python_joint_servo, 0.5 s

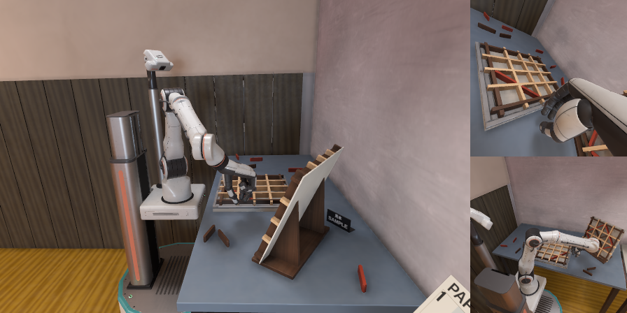R joints 62 10 103 14 95 -142, 402 -324 88, 7 6 -100, 78 61 9, 13, tips 21 49 177, 33 84 178, 9 84 178, -14 57 94, -30 56 84. Torso joints 350. Base. Camera 428 -1278 554, -4 96 -29, 100 3 -3
arm.servo_j([1.083, 0.182, 1.798, 0.240, 1.658, -2.475])
arm.gripper.move(0.013)
arm.move_thumb(0.021, 0.049, 0.177)
arm.move_index(0.033, 0.084, 0.178)
arm.move_middle(0.009, 0.084, 0.178)
arm.move_ring(-0.014, 0.057, 0.094)
arm.move_little(-0.030, 0.056, 0.084)
torso.move(0.350)
base.move(0.000, 0.000, 0.000)

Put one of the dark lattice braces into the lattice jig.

arm.servo_j([1.247, 0.379, 1.528, 0.165, 1.752, -2.495])
arm.gripper.move(0.014)
arm.move_middle(0.009, 0.083, 0.178)
arm.move_ring(-0.014, 0.057, 0.093)
